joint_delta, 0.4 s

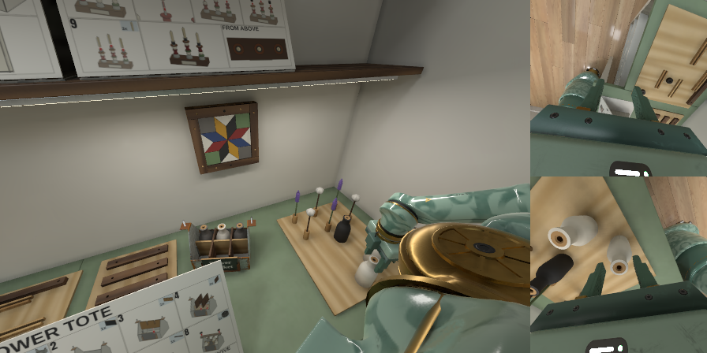R joints 76 122 -114 124 -123 60 -61, 134 -531 928, 1 -1 -100, -77 64 -1, 49. L joints 76 72 -71 89 -132 113 -128, 451 476 1059, 0 0 -100, 96 -29 0, 50. Torso joints 407. Base. Head -42 34. Camera 110 -60 1463, 62 -55 -56, -67 -74 0

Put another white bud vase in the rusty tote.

R502492489495494493515500 B500500500 E501500
